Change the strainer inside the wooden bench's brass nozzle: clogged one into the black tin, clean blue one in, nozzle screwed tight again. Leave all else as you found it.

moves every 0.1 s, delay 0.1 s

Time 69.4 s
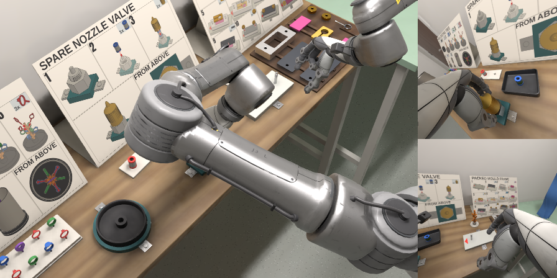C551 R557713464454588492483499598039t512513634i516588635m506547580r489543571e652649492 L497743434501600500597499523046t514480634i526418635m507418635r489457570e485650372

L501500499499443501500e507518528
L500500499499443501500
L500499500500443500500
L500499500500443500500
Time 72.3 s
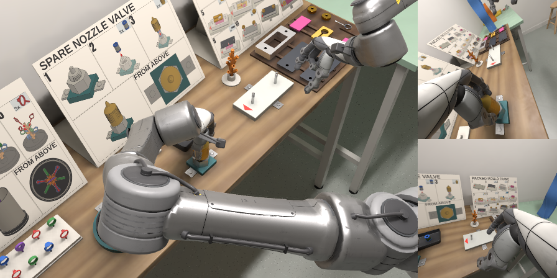C551 R557712464454588492483499598039t512513634i516588635m506547580r489543571e652649492 L497743434500600500475500403039t514476634i526421635m507421635r489456571e479652335

Lt500500499i500504500m500504500
Lt500501499i500504500m500504500
Lt500501500i500504500m500504500
Lt500501500i500504500m500499500
Li500504500
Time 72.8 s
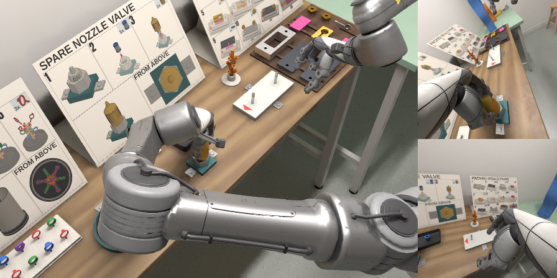C551 R557712464454588492483499598039t512513634i516588635m506547580r489543571e652649492 L497743434500600500475500403034t514477634i526427635m507426635r489456571e479652335

Li500504500
Lt501491499i499504499m500505499
Lt502480496i498508497m500510497r500500497
L501499499500504500500t502479495i498509497m500510497
L501499499500518500500t502477494i498511497m500510497r500500497
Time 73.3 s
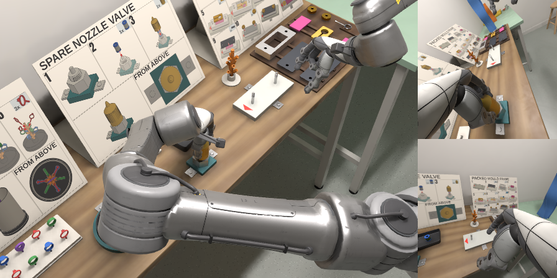C551 R557712464454588492483499598039t512513634i516588635m506547580r489543571e652649492 L497743434500600500475500403030t515474634i526429635m507426635r489456570e479652335

L501499500500534500500t502474492i498514496m499513496r500500497
L501499500500547500500t503470490i498516495m499515495r500500497
L502500500500554500500t503466487i497518494m499517493r500500497
L502500501500556499500t504462485i497520493m500518492r500499497e497520543
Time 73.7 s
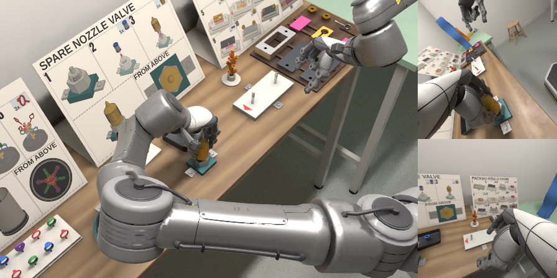C551 R557712464454588493483499598039t512513634i516588635m506547580r489543571e652649492 L497743433499600500430499429029t515473634i526429635m506427635r489456566e477661337

L502499501500557499500t504460483i497521492m500519491r500499497
L502499501500557500500t504460483r500499497
L503499501499557501500t504460483r500499497
L503499501499557501500t504460483e512504556
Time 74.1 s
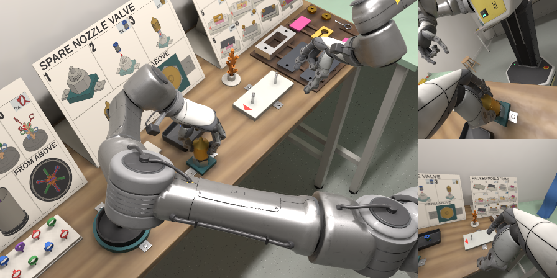C551 R557713464454588493483499598039t512513634i516588635m506547580r489543571e652649492 L497743433501600501400501502028t515473634i527430635m506427635r489455562e476668354

L503499501499558501500t504460483r500499499
L504499501499558501500t504460483r500499499
L504499501499558502500t504459482m500519492
L504499501499557502500t504459482e517489536
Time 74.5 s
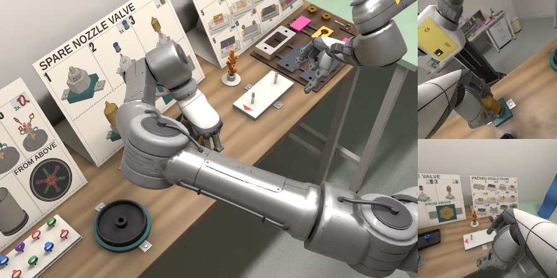C551 R557713464454588493483499598039t512513634i516588635m506547580r489543571e652649492 L497743433501600501433500574028t515473634i527430635m506428634r489454560e481669373

L504499501499557502500t504460482
L504499501499558501500t504459482
L504499501499558501500t503460483
L504499500499558501500t503460483
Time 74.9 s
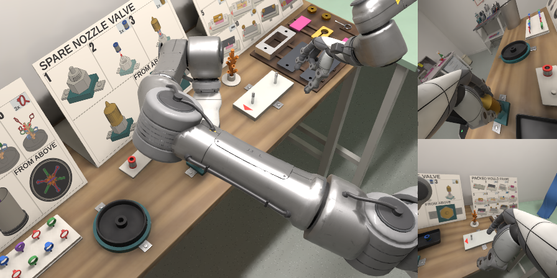C551 R557713464454588492483499598039t512513634i516588635m506547580r489543571e652649492 L497743434501600501508499600028t515472633i527430635m507427634r489454560e486663382

L505499500500558502500t503460483e505481500
L504499500500557501500t503460483e503479494
L504498500500557501500t503461483
L504498500500558501500t503461483
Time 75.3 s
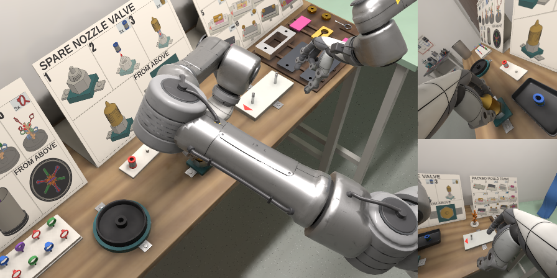C551 R557712464454588492483499598039t512513634i516588635m506547580r489543571e652649492 L497743434501600500578500562028t515472633i527429635m507427635r489454560e487655381

L504499499500558500500t503461483
L503498499500557500500t503461483
L503498499501557500500t503461484e489491454
L503499499501558500500t503461483
